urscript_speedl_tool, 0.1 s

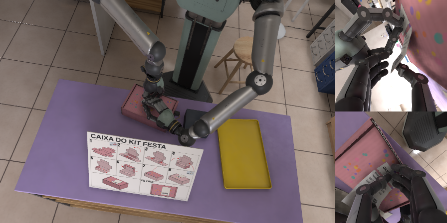R 27 991 574, 1 100 -1, 79 0 61, 0, tips 0 -8 142, 23 8 145, 0 9 145, -23 9 145. L 5 946 503, -74 7 67, -30 86 -42, 11, tips 0 15 145, 23 -13 147, 0 -13 147, -23 -13 146. Base. Camera 1899, 9 89 44, 99 -10 0

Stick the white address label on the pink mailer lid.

speedl(in_tool([0.000, 0.000, 0.000, 0.00, 0.00, 0.00]), a=5) # right
rq_move(247) # right
set_thumb([0.000, -0.010, 0.005]) # right
set_index([0.000, 0.010, 0.000]) # right
set_middle([0.000, 0.000, 0.000]) # right
set_ring([0.000, 0.000, 0.000]) # right
speedl(in_tool([-0.012, 0.005, -0.013, -0.02, -0.04, 0.00]), a=5) # left
rq_move(235) # left
set_thumb([0.000, 0.000, 0.000]) # left
set_index([0.000, 0.000, 0.000]) # left
set_middle([0.000, 0.000, 0.000]) # left
set_ring([0.000, 0.000, 0.000]) # left
set_base([0.000, 0.000, 0.00])
